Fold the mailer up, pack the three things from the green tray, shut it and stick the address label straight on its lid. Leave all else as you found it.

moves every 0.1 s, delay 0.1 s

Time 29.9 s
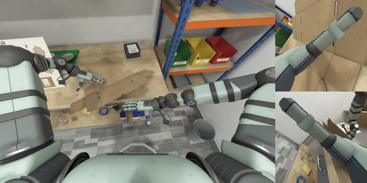C557 R500630300460591491409461513081t603501527i523620581m503629585r485622581e598555294 L423629348491600498402491480081t603498527i522380581m503372586r485379582e423542299 E500556

R512505480503497497500 L511494479499491501500
R510504484502497498500 L510498482499493502500
R506503491 L508504486500496501500
L507510489
R500500499500500499500 L506513490
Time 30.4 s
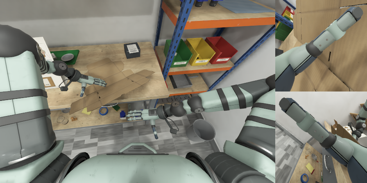C557 R506633292464593493407464507081t603501527i523620581m503629585r485622582e603555291 L428627338488599496407488466081t603498527i522380581m503372586r485379582e434531296 E500556

L506513490e508507506
L505512492
L504511494
L502508496
L501504497m501499500
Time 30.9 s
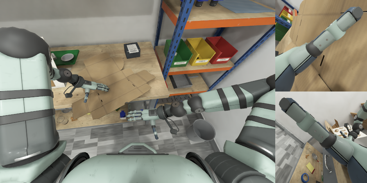C557 R506633292464593493407465507081t603501527i523620581m503629585r485622582e603555291 L431635334488599496407488466081t603498527i522379581m503372586r485379582e437534299 E500556

L500502498
hold
hold
Lm500499499
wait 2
R499500499 L499499499
hold
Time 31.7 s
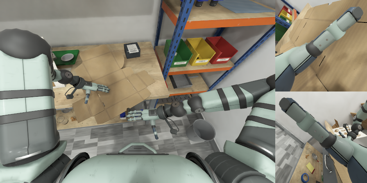C557 R506633292464593493407465507081t603501527i523620581m503629585r485622582e603555291 L431636333488599496407488466081t603498527i522379581m504370585r485379582e438535299 E500556

hold
R493500506501499500500 L496494497501499498500
R485501515502498499500 L490487494502498495500
R473502526503498498500 L478481489502496491500
R464503536503497497500 L467478484502493487500
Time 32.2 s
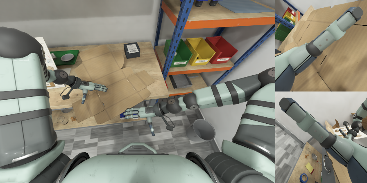C557 R501633297465594494406466504081t603501527i523620581m503629585r485622582e598554294 L428632332494600497407493464081t603498527i522379581m504370584r485379582e434533298 E500556

R459504540504496497500 L455482479502489485500e438499472
R459504540504496498500 L447488476500486483500e427507462
R464506535504496498500 L447492478499485482500e427517454
R471509530503497498500 L453497484500485483500e436528455
R482513522 L464508498500486484500
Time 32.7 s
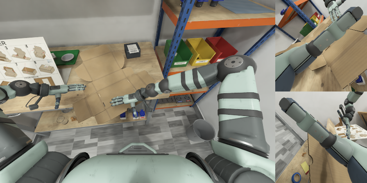C557 R481636318471596498405471495081t603501527i523620581m503629585r485622582e575555307 L404625321525597501421521443081t603498527i522379581m504370584r485379582e402535279 E500556

R491517515 L475518513500488485500
R496516510 L483520519500490487500
R498513506 L488518518500491490500
R499511503 L490516517500492491500
R501509501 L494515517501494493500
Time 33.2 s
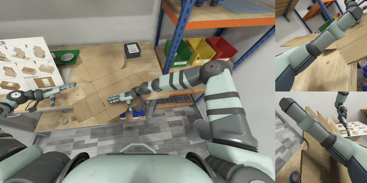C557 R476644325471596498404471495081t603501527i523620581m503629585r485622582e566562310 L392634329547588508442538428081t603498527i522379581m504370584r485379582e382560266 E500556

R502510500m500499501 L498515519501495495500
R503511500m500497504r500499502 L503512518501496496500
R503511500i499497504m500494507r500497504 L506508513
R503510500i499494507m499490511r500494507 L506504509
Ri498492510m498488513r499491511 L504501504500500500500
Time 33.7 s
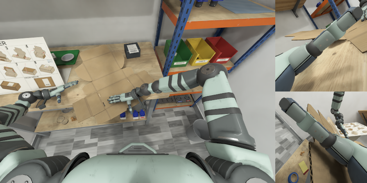C556 R476647326468595499405468494081t603501527i523624577m504633581r486625578e566566311 L391641337553584512450543425081t603498527i522379581m504370584r485379582e380577266 E500556

Ri498491511r499489512
Ri498489511m498488512r498489511
Ri498495506m498488512r498494507
R504511499499501494500i499498502m498488512r498497503
Ri499499501m498489511r499499501
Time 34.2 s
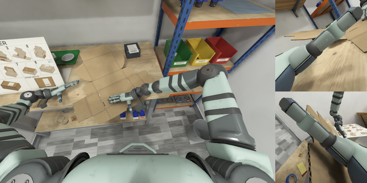C556 R476647326466594499406466493081t603501527i522621581m503630584r484622582e566566312 L392641339553584512450543425081t603498527i522379581m504370584r485379582e381578268 E500556

Ri500503495m499489511r499504494 L502499501
Ri501504494m499488512 L502499501
Rm500488512r500504494
Ri502504494m500488512r500504494
Ri502504494m499488513r501504494
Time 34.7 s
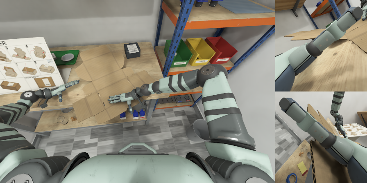C556 R476647326466594499406466494081t603501527i523624577m504632582r485625578e566567311 L392641339553584512450543425081t603498527i522379581m504370584r485379582e381578268 E500556

Rm499488513r500504494 L502499500
Ri499498504m498488513r500499501 L506499503
Ri498495507m498489513r500496506 L511499507
Ri498495508m497489513r500494508 L517498514
Ri499493509r500494507 L523498519
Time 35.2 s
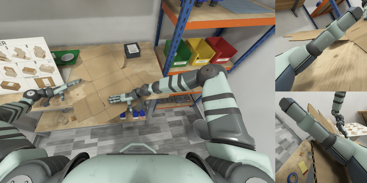C556 R476648326467594499406467494081t603501527i523625576m504633580r485626576e566567311 L395641342553584512450543425081t603498527i522379581m504370584r485379582e381577269 E500556

Ri498490512m497489513r500492509 L525496518499500498500
Rm497488513r501489512 L524493514496500496500
Ri498490511 L521487504491501492500
Ri499491509m497490511 L519480495487502488500
Ri499493507m498490510r502490510 L517479490484503486500
